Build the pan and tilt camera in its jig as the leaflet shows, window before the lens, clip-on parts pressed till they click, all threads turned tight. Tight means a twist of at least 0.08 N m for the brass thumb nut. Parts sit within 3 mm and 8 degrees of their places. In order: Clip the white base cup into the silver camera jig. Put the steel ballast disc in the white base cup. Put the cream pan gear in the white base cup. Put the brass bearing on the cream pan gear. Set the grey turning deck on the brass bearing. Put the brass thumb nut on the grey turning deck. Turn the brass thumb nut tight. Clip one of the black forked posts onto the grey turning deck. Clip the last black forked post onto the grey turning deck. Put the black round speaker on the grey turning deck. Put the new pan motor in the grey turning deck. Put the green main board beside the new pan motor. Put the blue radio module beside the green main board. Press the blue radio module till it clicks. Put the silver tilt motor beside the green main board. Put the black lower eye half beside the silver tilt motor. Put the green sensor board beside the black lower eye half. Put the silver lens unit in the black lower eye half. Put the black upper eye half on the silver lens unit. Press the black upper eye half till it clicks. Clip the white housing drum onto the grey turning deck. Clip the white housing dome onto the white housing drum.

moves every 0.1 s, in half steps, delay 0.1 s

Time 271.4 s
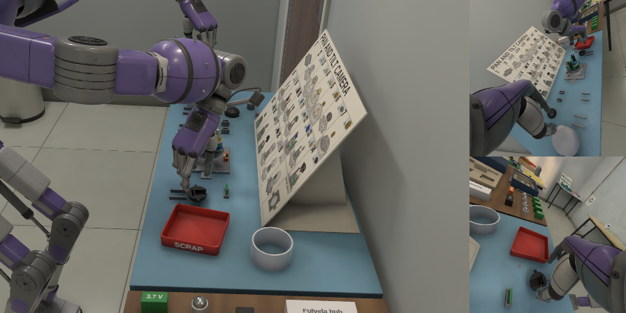C533 R488644448500600500442500418037t515511624i515582625m506544575r490540566e446578426 L481620551500600501429500570014t515474624i516432626m506457574r490460566e409573618

R502514506500512500500e504500516
R500514502e502502508
R500514500
hold
hold
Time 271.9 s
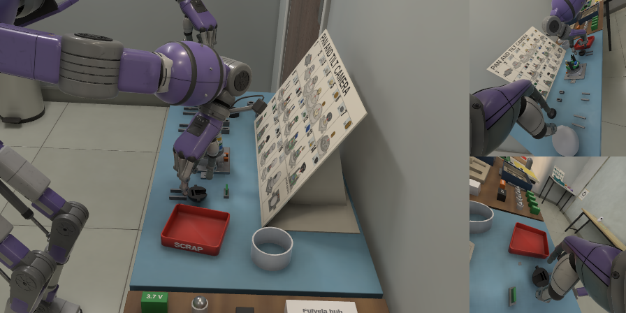C533 R489647448500600500438500422037t515511624i515582625m506544575r490540566e447578428 L481620551500600501429499570014t515474624i516432626m506457574r490460566e409573618

R500500500
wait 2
R500512500
R500524500
R500526500
R500520500
R500514500
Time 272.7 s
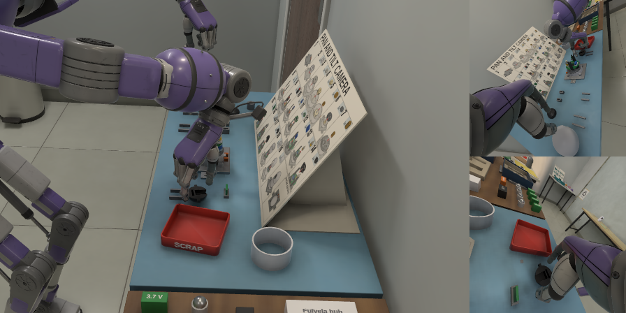C533 R489651448500600500438500422037t515511624i515582625m506544575r490540566e447581429 L481620551500600501429500570014t515474624i516432626m506457574r490460566e409573618

R500510500
hold
R500502500
hold
hold
Rt500505500i500495500
